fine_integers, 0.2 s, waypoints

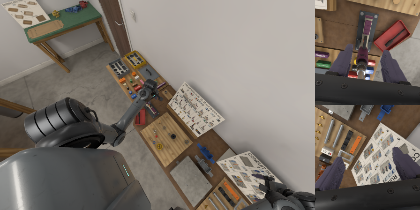R 510 -392 389, 0 0 -100, 74 67 0, 94. L 385 382 287, 0 0 -100, -100 -3 0, 56. Base. Camera 195 48 1053, 24 33 -91, 81 -59 0
51045,-39180,38916,-12722,-28721,-50,9400,38528,38205,28711,22518,-21887,-68,5596,0,0,0

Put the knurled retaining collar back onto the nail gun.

51073,-39162,38924,-12725,-28725,-58,9400,38593,33587,25846,22492,-21868,-18,5596,-7,15,0
